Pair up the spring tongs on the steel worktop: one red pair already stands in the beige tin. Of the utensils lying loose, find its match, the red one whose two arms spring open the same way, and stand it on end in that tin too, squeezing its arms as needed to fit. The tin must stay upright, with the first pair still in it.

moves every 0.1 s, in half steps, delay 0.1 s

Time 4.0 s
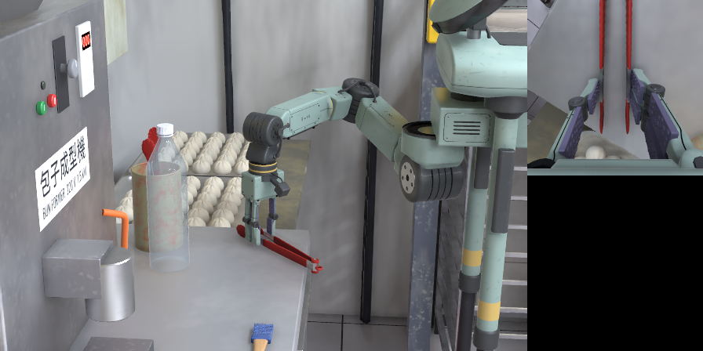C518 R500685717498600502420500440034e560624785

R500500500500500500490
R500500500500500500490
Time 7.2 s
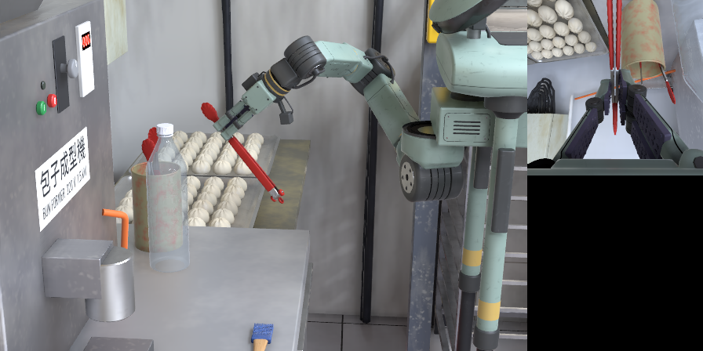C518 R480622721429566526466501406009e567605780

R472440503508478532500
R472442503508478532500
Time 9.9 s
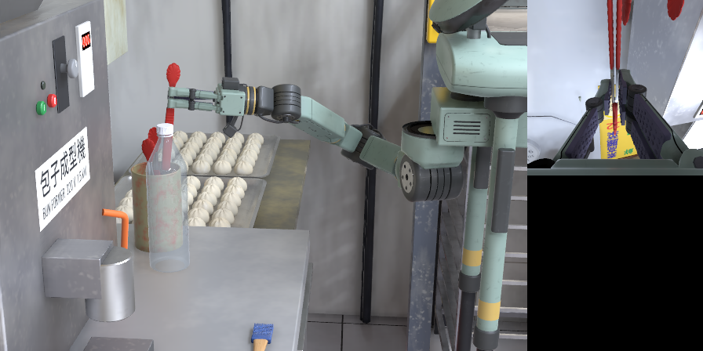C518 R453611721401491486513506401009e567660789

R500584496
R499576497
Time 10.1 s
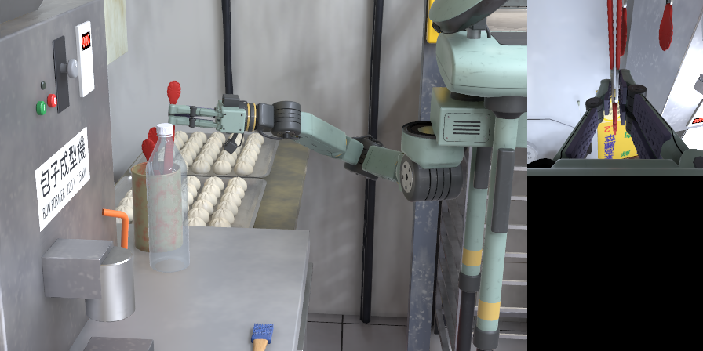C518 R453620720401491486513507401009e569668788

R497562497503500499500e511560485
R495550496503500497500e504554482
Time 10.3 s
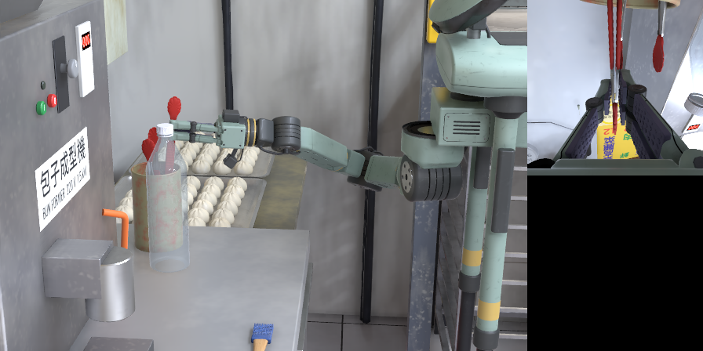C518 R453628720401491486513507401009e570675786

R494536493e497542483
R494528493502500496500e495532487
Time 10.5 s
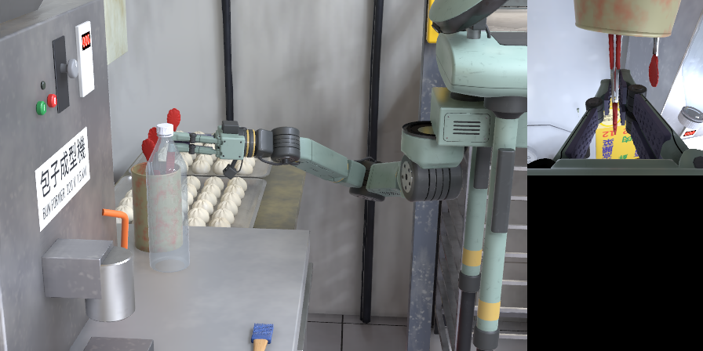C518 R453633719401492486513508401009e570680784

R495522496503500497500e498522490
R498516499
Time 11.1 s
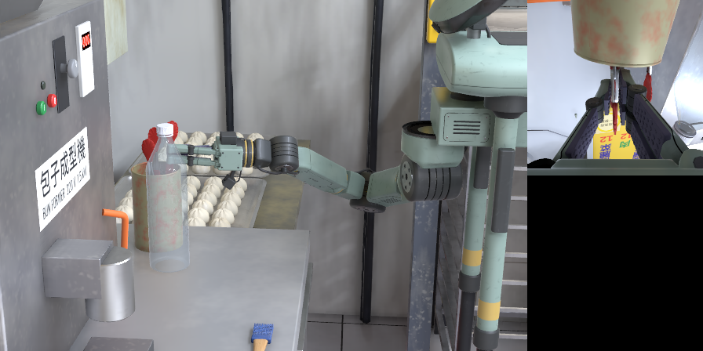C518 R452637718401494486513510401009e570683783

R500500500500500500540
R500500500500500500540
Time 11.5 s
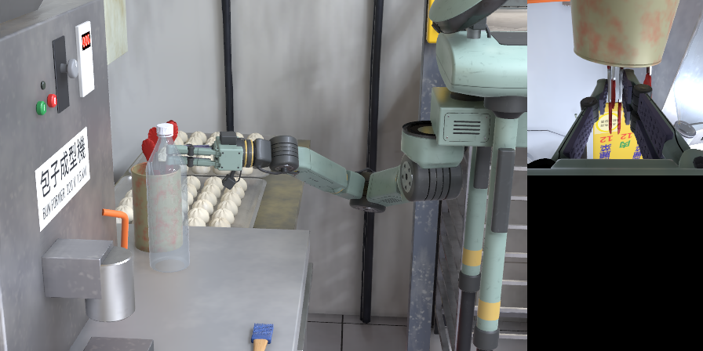C518 R452637718401494486513510401026e570683783

R500500500500500500536
hold
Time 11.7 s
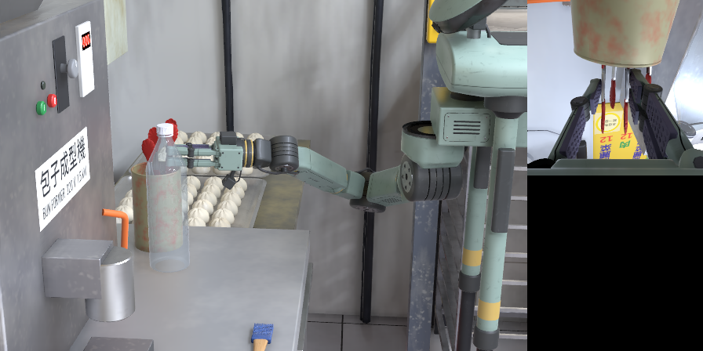C518 R452637718401494486513510401043e570683783

hold
hold
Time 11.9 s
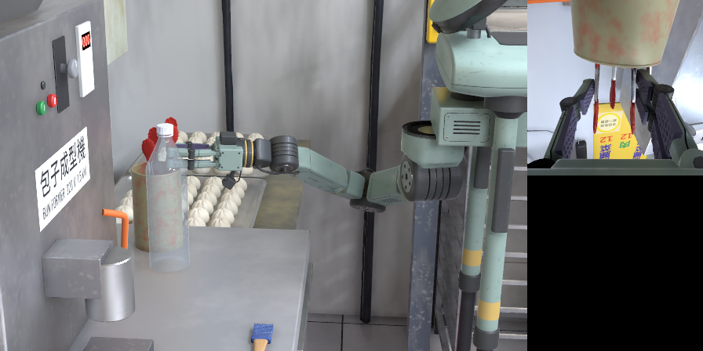C518 R452637718401494486513510401056e570683783

hold
hold
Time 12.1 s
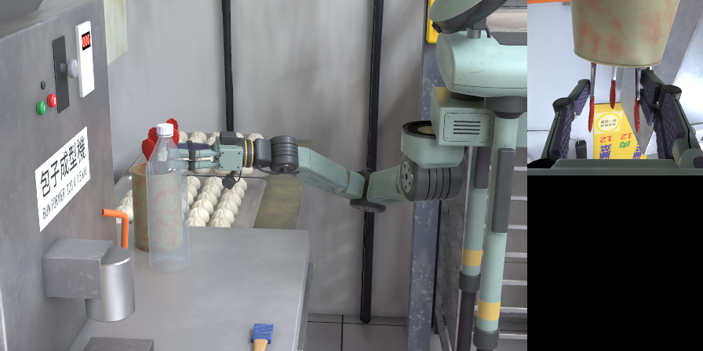C518 R452637718401494486513510401062e570683783

R511498500500500500512
R527496503
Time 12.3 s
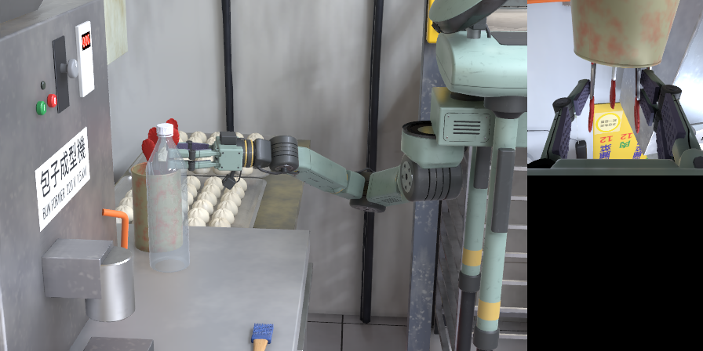C518 R453637718401494486513510401062e570683783

R548486506
R563470511
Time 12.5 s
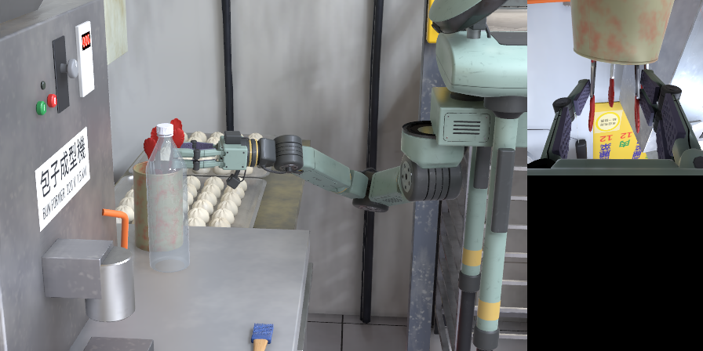C518 R457636719401494486513510401063e574683784

R566452510
R556438508
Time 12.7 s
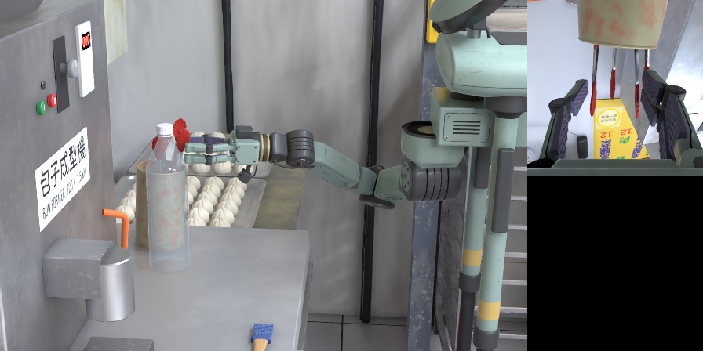C518 R465631720401494486513510401074e579679786

R538438504
R523444504
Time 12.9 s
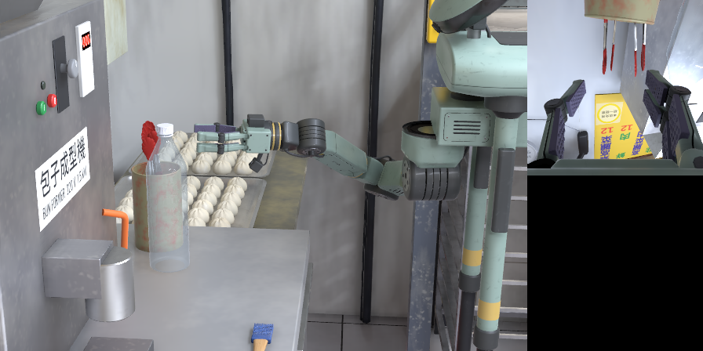C518 R469624721401494486513510401074e581673789

R512462503
R504484500
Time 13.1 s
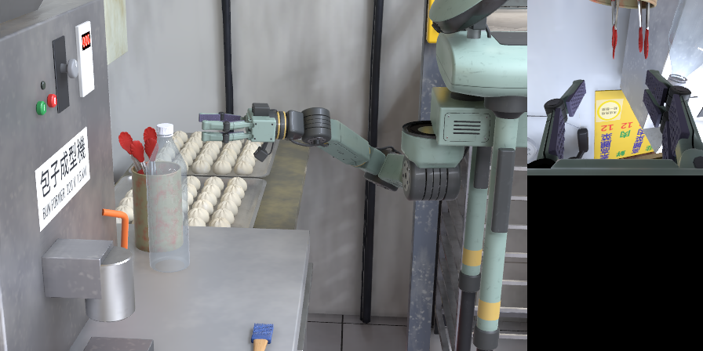C518 R471620721401494486513510401074e581668790

hold
hold
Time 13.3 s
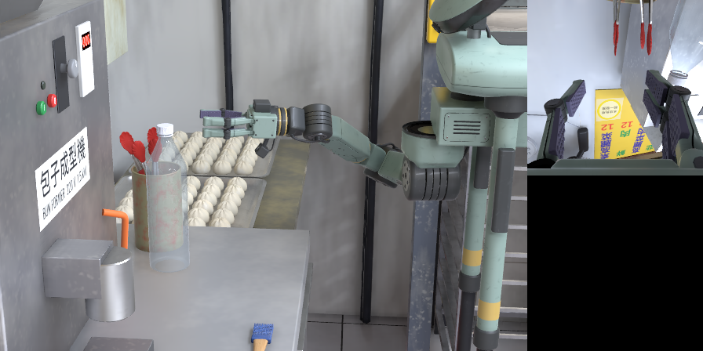C518 R471619721401494486513510401074e581668790

hold
hold
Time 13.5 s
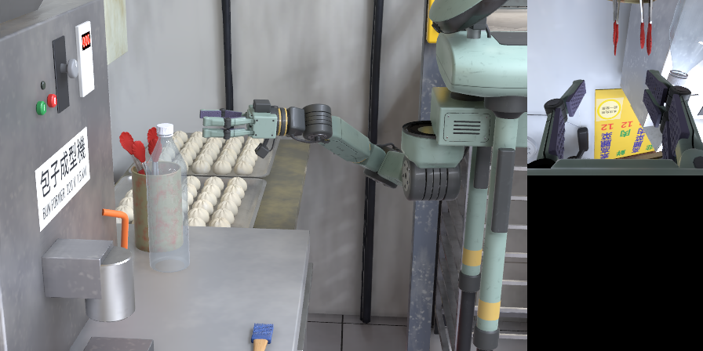C518 R471619721401494486513510401074e581668790

hold
hold
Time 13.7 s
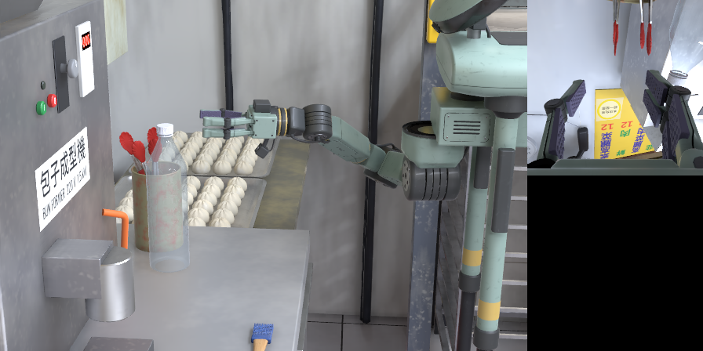C518 R471620721401494486513510401074e581668790

hold
hold
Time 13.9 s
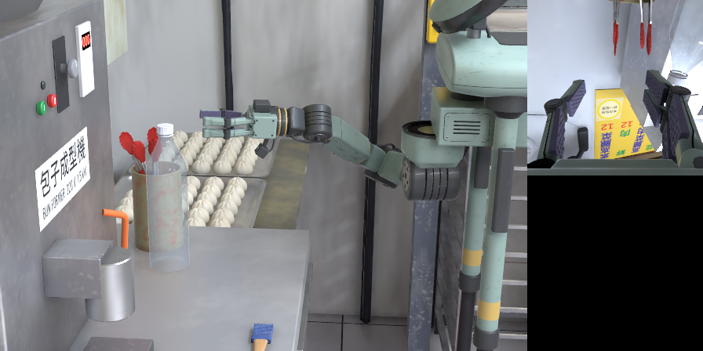C518 R471620721401494486513510401074e581668790

done
